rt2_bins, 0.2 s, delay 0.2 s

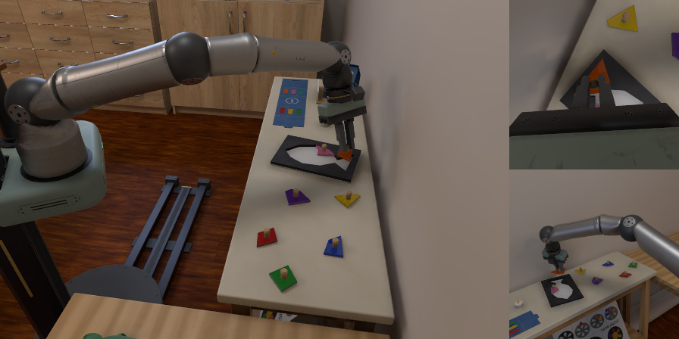R 743 -202 81, 10 -34 -94, -99 -7 -8, 13. Base. Camera 233 -899 621, 28 75 -60, 94 -34 0

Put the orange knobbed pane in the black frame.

0 129 129 124 128 128 126 234 128 128 128
